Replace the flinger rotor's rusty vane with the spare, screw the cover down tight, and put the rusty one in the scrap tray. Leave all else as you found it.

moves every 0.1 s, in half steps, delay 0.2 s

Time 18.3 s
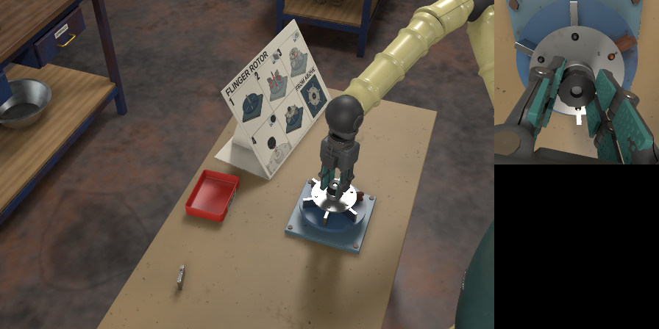C544 R546770509499600500587501451035e634686588

R501496502500394500500
R501496502500394500500e487540521
R501494502502394499500
R501494502502394499500e488538519
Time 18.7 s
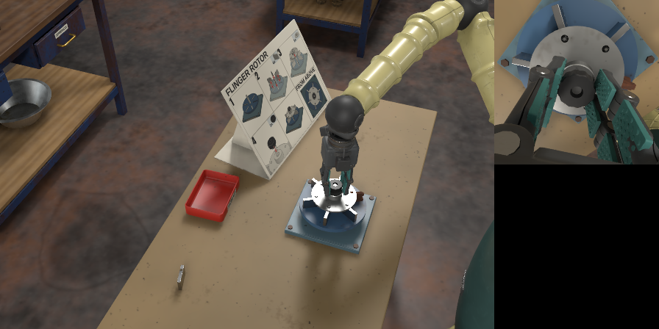C544 R546770509500600500596501529035e631695593

R501494502502394499500
R501494502502394499500e487534514
R501494502500394500500
R501494502500394500500e488530511
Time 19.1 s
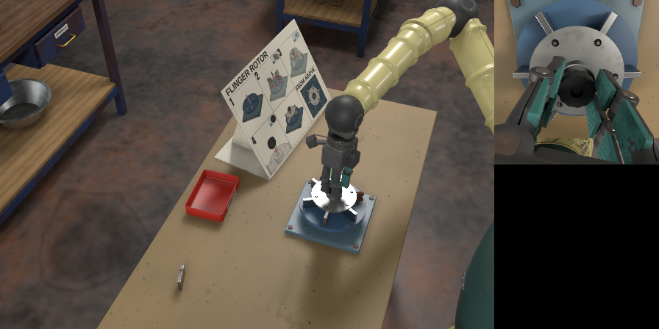C544 R546770509500600500545500589035e628704597

R501494502502394499500
R501494502500394500500e489530509
R501494502500402500500
R501494502500438500500
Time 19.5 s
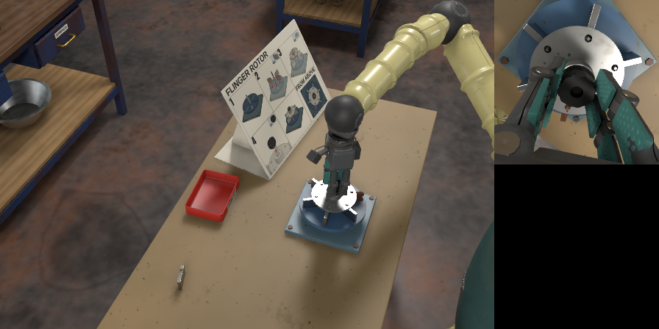C544 R546769509500600500468500595035e626711600

hold
hold
hold
R500494500500500500516
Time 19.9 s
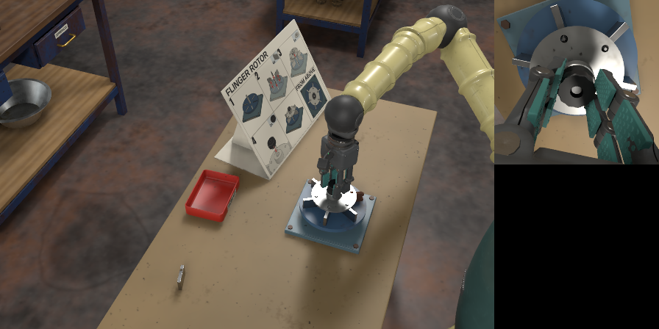C544 R546769509500600500443500582035e625713600

hold
hold
hold
R499500498500524500500e499498498
R500500500502568499500
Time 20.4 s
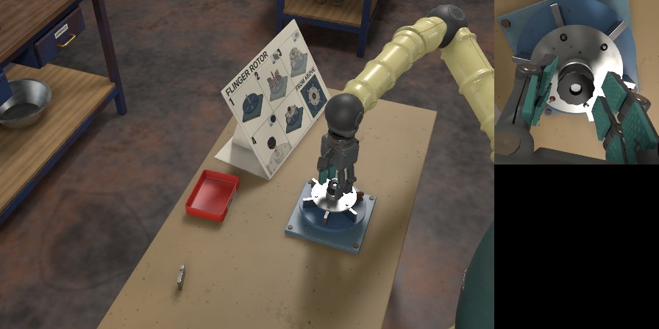C544 R546769509500600500443500582051e625712600

R502500499502596499500e508474491
R501498497501606502500
R499500498500606500500e509470488
R500500500500606500500
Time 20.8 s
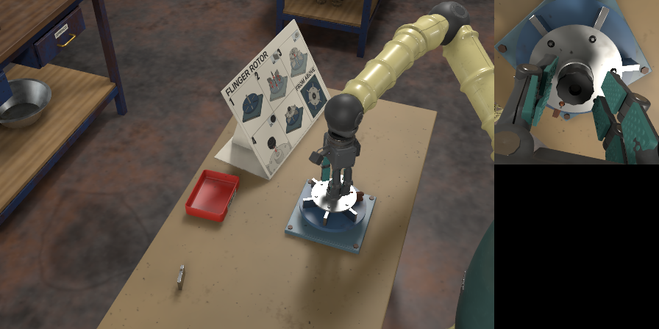C544 R546769509500600500492500600051e627707598

R500500500500606500500e514468488
R502498499500606500500
R500500500500606500500e512464484
R499500498502606499500
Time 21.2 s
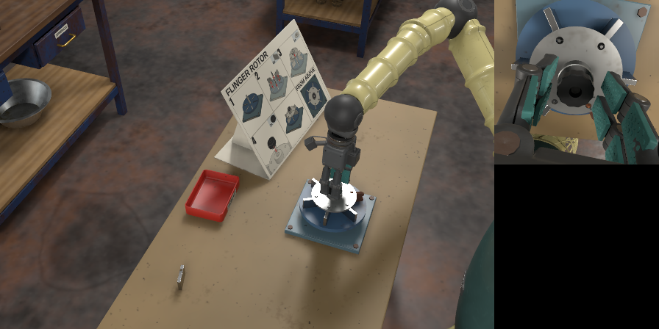C544 R546769509500600500567500575051e629700595

R499500498502606499500e511462480
R502498499501606502500
R502498499501606502500e515462478
R501498497500606500500
